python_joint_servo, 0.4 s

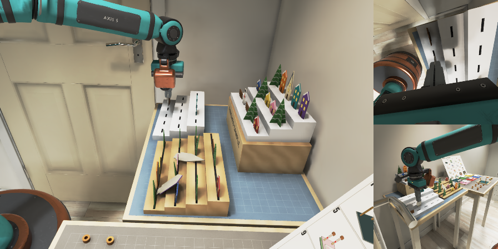R joints -50 11 95 0 75 125, 509 537 87, 0 -1 -100, 96 27 0, 1. Camera 837 -242 475, -26 81 -53, 95 32 2
arm.servo_j([-0.877, 0.188, 1.651, -0.008, 1.303, 2.177])
arm.gripper.move(0.001)

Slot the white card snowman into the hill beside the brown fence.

arm.servo_j([-0.887, 0.193, 1.661, -0.001, 1.284, 2.191])
arm.gripper.move(0.000)
